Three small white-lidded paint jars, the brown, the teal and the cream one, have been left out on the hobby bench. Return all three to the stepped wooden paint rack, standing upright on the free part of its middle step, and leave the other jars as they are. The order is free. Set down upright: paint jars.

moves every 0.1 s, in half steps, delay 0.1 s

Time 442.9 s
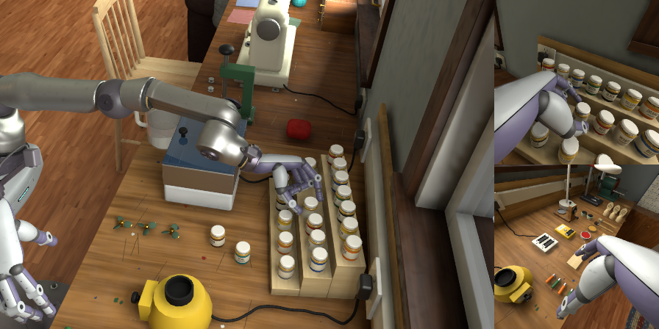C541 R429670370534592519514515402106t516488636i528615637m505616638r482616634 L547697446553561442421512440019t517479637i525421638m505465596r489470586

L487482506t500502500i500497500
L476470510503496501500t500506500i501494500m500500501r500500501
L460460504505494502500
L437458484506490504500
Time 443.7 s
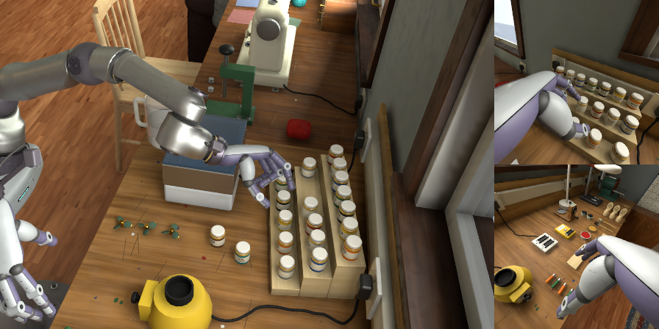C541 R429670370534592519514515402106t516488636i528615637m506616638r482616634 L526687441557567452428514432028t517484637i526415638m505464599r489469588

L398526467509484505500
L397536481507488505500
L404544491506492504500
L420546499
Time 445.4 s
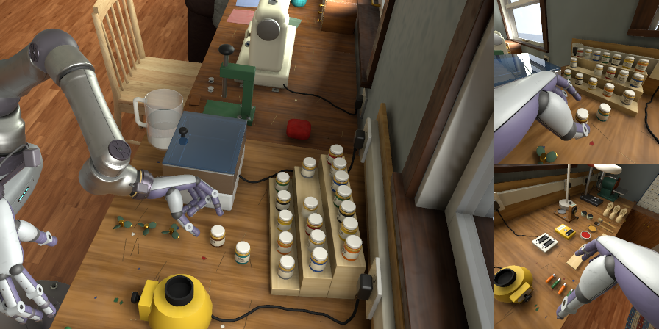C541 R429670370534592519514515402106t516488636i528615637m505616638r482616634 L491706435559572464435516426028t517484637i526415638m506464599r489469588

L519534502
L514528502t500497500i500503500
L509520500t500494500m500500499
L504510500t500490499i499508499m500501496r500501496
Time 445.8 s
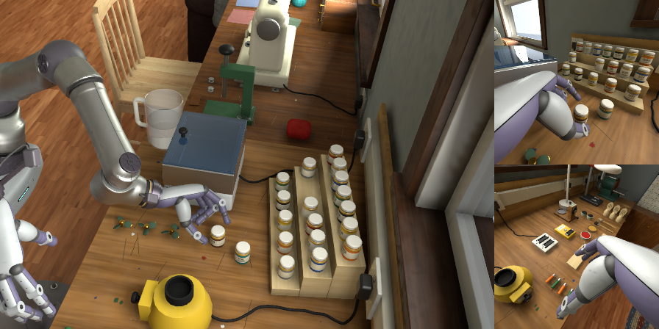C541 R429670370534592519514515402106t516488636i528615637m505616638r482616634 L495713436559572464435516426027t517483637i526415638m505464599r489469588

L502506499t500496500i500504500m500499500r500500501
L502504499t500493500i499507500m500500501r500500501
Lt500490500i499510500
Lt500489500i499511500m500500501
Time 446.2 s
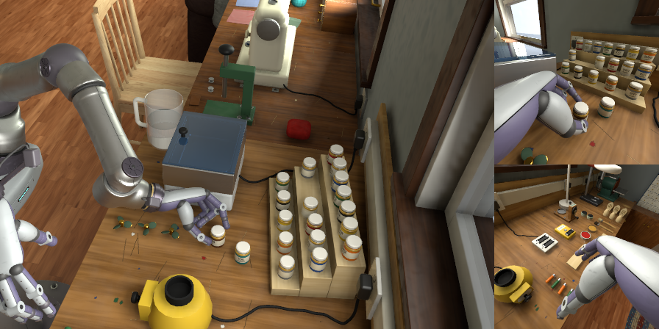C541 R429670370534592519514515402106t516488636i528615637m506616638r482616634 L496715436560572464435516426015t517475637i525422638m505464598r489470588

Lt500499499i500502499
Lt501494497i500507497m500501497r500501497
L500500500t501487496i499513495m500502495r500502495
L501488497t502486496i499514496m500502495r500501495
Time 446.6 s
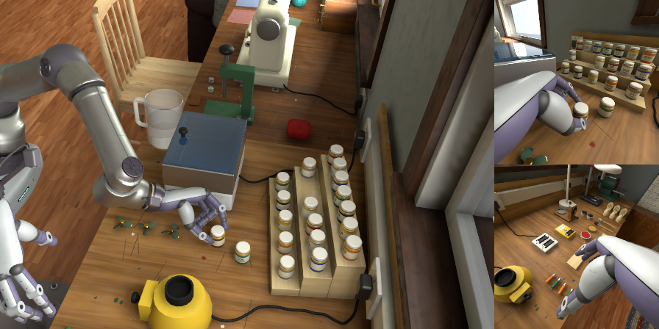C541 R429670370534592519514515402106t516488636i528615637m505616638r482616634 L496715436560572464435516426010t516472637i525426638m506464598r489470587

L502474495t502485496i499514496m500502495r500501495
L505456493m500502495r500501495
L512440492t503486497m500502495r500501495
L522422494t503488498i499511497m500501495r500501495
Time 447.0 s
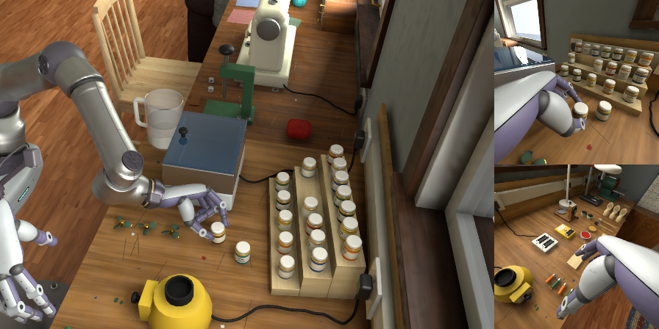C541 R429670370534592519514515402106t516488636i528615637m506616638r482616634 L497710435560572464435516426007t515470636i524427637m505467591r489472580

L535414499500502500500t503493499i499507499m500501495r500501495
L554420511498502501500t503495499i499505499m500501495r500501495
L570434526497504499500t503493498i499507498m500501495r500500496
L577454540497506499500t503491498i499509497m500500496r500499497
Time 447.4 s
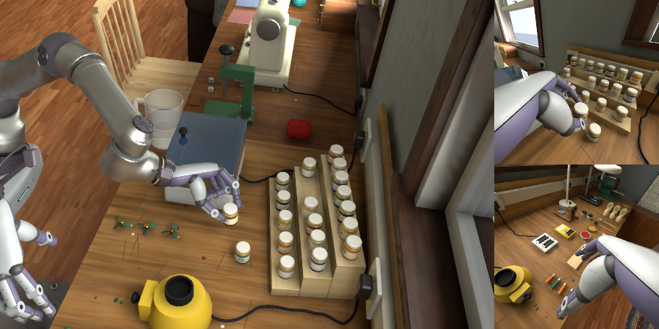C541 R429670370534592519514515402106t516488636i528615637m506616638r482616634 L504692435559572463435516426007t516471637i524426638m506468584r489473574

L583468553495506498500t502489498i499510497m500500497r500499498
L583482562495506498500t503487497i499512497m500499497
L580490564495506498500t503486497i499513497
L582502563495504498500t503485496i499514496
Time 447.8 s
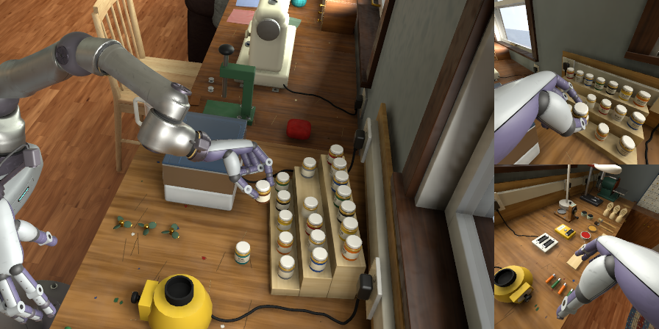C541 R429670370534592519514515402106t516488636i528615637m505616638r482616634 L522684445558570459432514428006t516471636i524427638m505468580r489472571

L580514555495504498500t503484496i499515495
L571526537497504499500
L559534520
R499500498 L542534504
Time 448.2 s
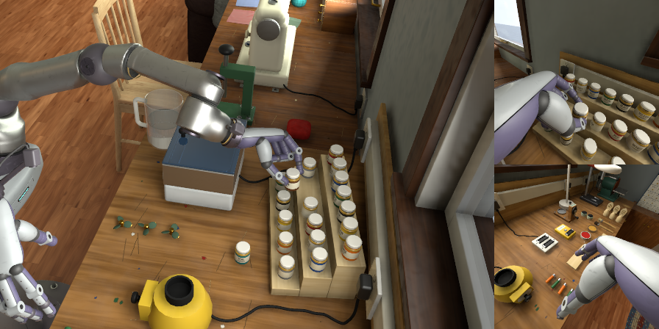C541 R429670370534592519514515402106t516488636i528615637m505616638r482616634 L539686457557569455430513430006t515471636i524428638m505468579r489472571

L527526500499500498500
L515516499
Lt504489498i499510498
L502502499t504493499i499506499
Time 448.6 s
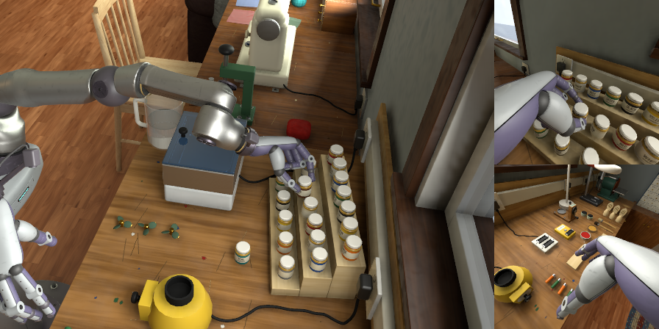C541 R429670370534592519514515402106t516488636i528615637m505616638r482616634 L545692458557569455429513430006t515471636i524428638m505468579r489472571

L501500497m500500501
hold
hold
L504506500499502498500
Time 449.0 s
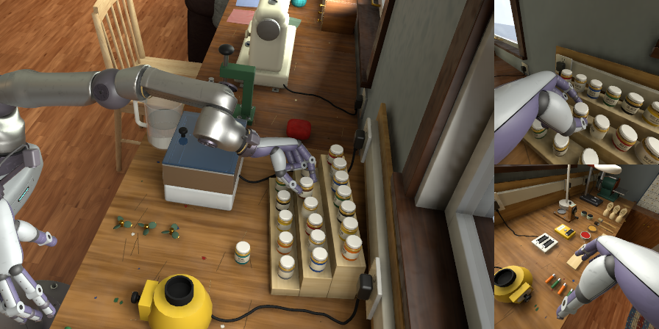C541 R429670369534592519514515402106t516488636i528615637m506616638r482616634 L545693457557569455429513430007t517471637i524427638m505468579r489472571

L510512497496502497500
L511516499496502497500
L506514499
L504512500
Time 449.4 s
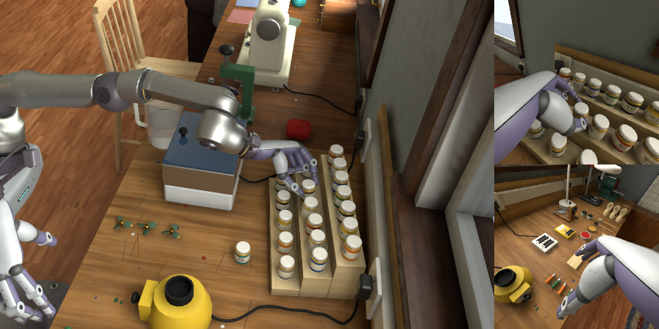C541 R429670369534592519514515402106t516488636i528615637m505616638r482616634 L547694457558567453429513431007t517471637i524427638m506468579r489472571

L502510499t501494499i500505499m500500501
Lt500498500i500502500m500500501
L500502500t500501500i500499500m500500499
Lt500501500i500499500m500500499
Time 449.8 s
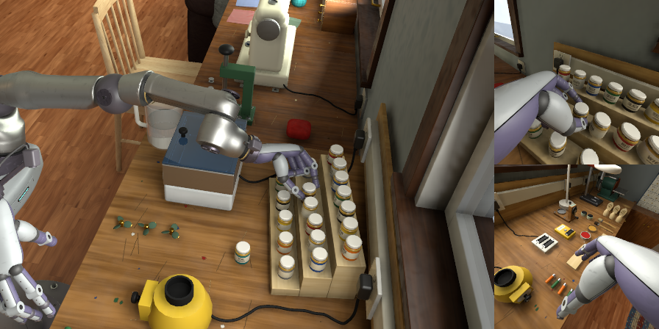C541 R429670369534592519514515402106t516488636i528615637m506616638r482616634 L548696457558567453429513431008t517472637i524426638m505468580r489472571

L500502500t500502500i500498500
Lt500502500i500498500
Lt500506500i500495500m500500503r500500503
Lt500505500m500498510r500499509
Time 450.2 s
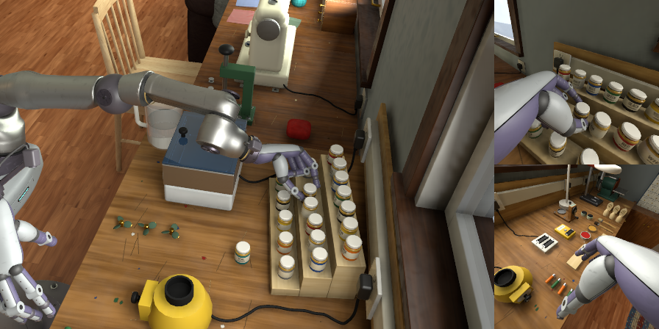C541 R429670369534592519514515402106t516488636i528615637m505616638r482616634 L548697457558567453429513431011t517474637i525424639m506468579r489472571

Lt500503500m500498513r500499510
Lm500497513r500498510
Lm500498509r500498508
Lm500498505r500499506
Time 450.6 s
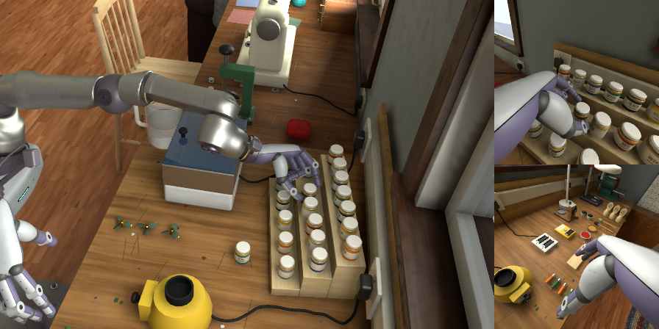C541 R429670369534592519514515402106t516488636i528615637m505616638r482616634 L548697457558567453429513431019t517478637i525420639m505466593r489471581

L497496504m500499503r500499504
L491492509
L481484511502500499500
L469478509503500501500t500502500i500499500
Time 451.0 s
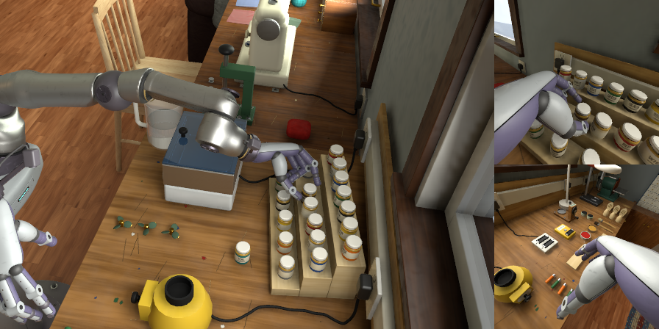C541 R429670369534592519514515402106t516488636i528615637m505616638r482616634 L547696458558567453429513431020t517478637i525420639m506464598r489469588

L450472493506502504500t500506500i501495500
L433472472510502506500
L424480453512502507500
L425490441513500509500t500501500
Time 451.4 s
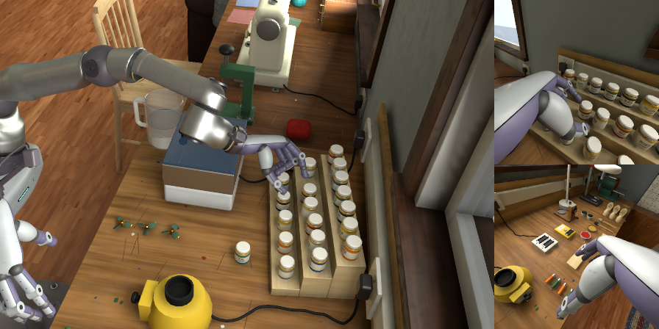C541 R429670369534592519514515402106t516488636i528615637m505616638r482616634 L537691456556570455428515433026t517483637i525415639m506464598r489469588

L429502437515500508500
L432514433515502508500
L435528436513502509500
L437536439511502508500
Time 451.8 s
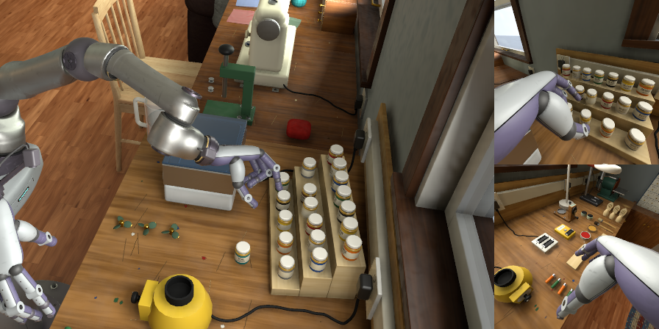C541 R429670370534592519514515402106t516488636i528615637m505616638r482616634 L521691443552577462426518435028t517484637i526415639m505464598r489469588

L445538451510500506500
L457536465506500504500
L465532475
L472524483
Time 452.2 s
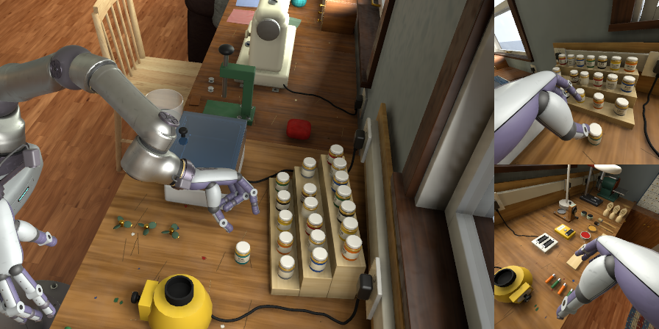C541 R429670369534592519514515402106t516488636i528615637m505616638r482616634 L509699433548581467425519436028t517484637i526415639m505464598r489469588

L485514492
L494506496
hold
hold
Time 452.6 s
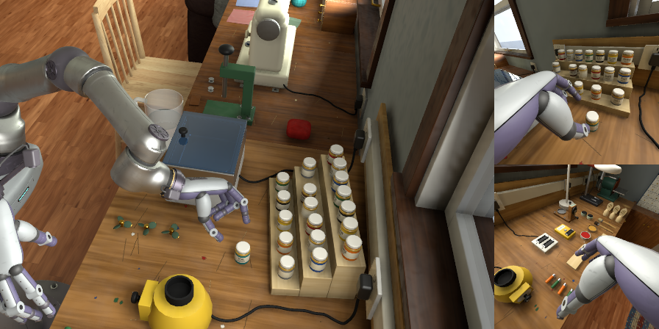C541 R429670369534592519514515402106t516488636i528615637m506616638r482616634 L504703430548581467425518436028t517484637i526415639m505464598r489469588

hold
L506512495
L513526489501500502500
L520538486
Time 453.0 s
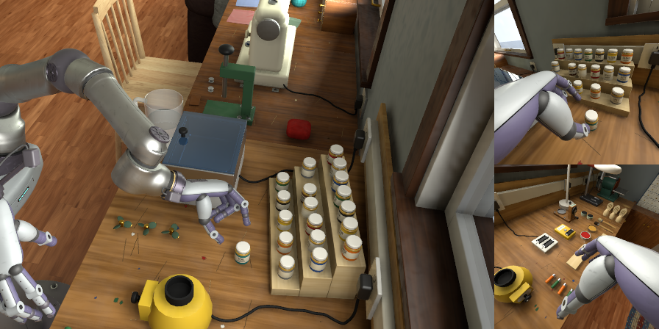C541 R429670369534592519514515402106t516488636i528615637m506616638r482616634 L505705429548582467425518436028t517484637i526415639m505464598r489469588

L521538483
L519538484
L514528489t500497500i500503500
L510520493t500495499i500505499m500500499r500500499
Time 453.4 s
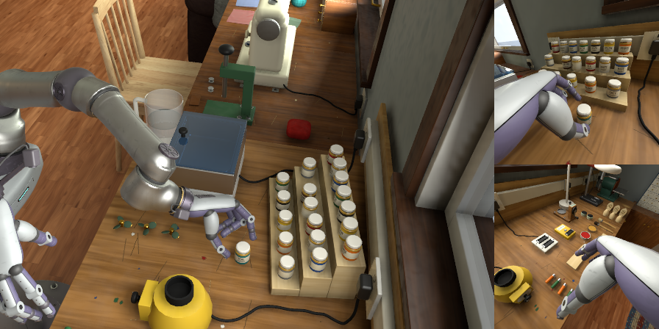C541 R429670369534592519514515402106t516488636i528615637m505616638r482616634 L509713426547582468425518436028t517484637i526415639m506464598r489469588

L506512495t500498500i500503500m500499500r500500501
Lt500494500i500507500r500500501
L502502499t500489500i499511500m500500501
Lt500489500i499513500
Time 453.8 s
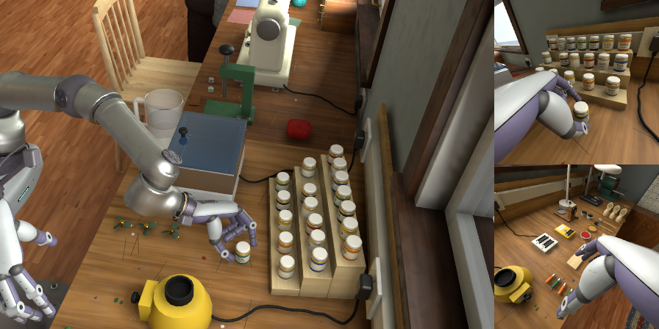C541 R429670369534592519514515402106t516488636i528615637m506616638r482616634 L511715425547582468425518436018t517478637i525422638m505463598r489469589

Lt500489500i500506500
Lt500499499i500504498m500500499r500500499
Lt500493498i499510497m500501496r500501496
L500498500t501488496i499516494m500502495r500502495
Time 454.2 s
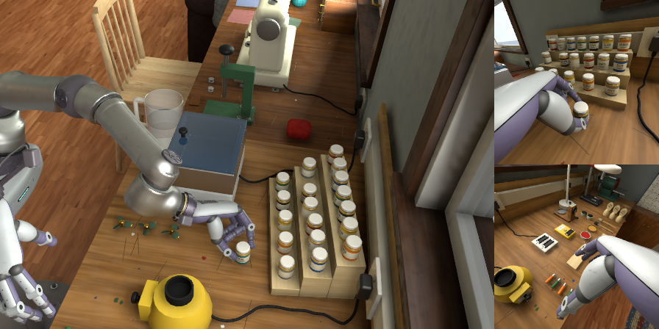C541 R429670369534592519514515402106t516488636i528615637m506616638r482616634 L511715425547582467425518436011t516473637i524427638m506464598r489469588

L501488502t502485496i499516495m500502495r500501495
L503476505t502483496i499516495m500502495r500501495
L507458510t503483496m500502495r500501495
L511442519m500502495r500501495
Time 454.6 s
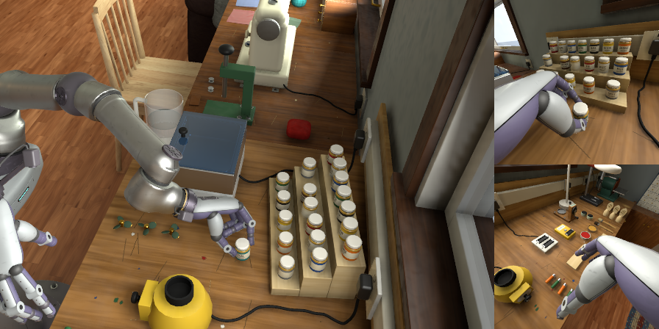C541 R429670369534592519514515402106t516488636i528615637m505616638r482616634 L511711426547582468425518437008t515472637i524430638m505466592r489471581

L519432535m500501495r500501495
L529426550t505483496m500501495r500501495
L538438564m500501495r500501495
L545454574497500499500m500501495r500500495
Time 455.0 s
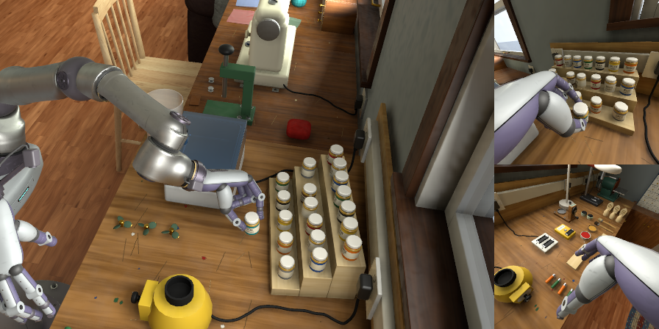C541 R429670369534592519514515402106t516488636i528615637m505616638r482616634 L515698433547582468425518436007t515472637i524430638m506468586r489472576

L549470583
L551480586498500496500m500500497
L553488586498500496500
L554492583496500497500
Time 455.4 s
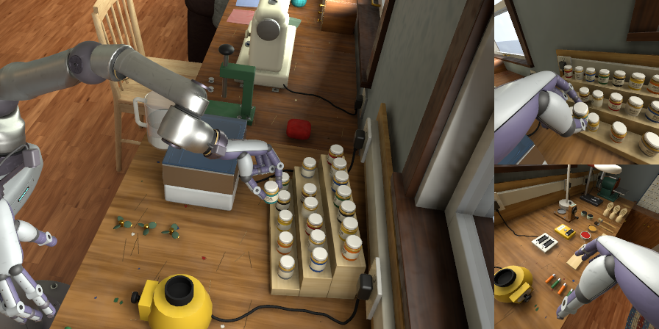C541 R429670369534592519514515402106t516488636i528615637m505616638r482616634 L527690452549581467425519436007t515472637i524430638m505469580r489472571

L555498567496500497500m500499498
L551506546498500496500
L544512527
L534512515499500498500
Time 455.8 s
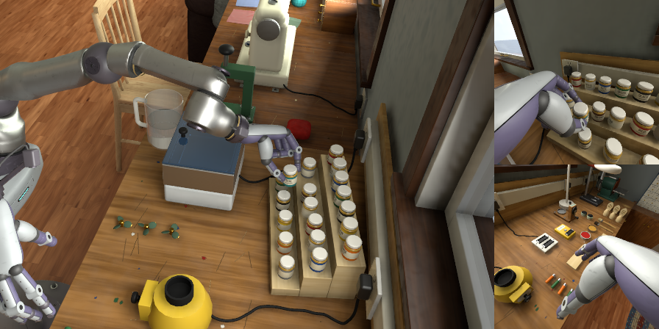C541 R429670369534592519514515402106t516488636i528615637m506616638r482616634 L538691465550579465426519436007t515472637i524430638m505468578r489472571

L521508506
L508504503
L503502501
hold
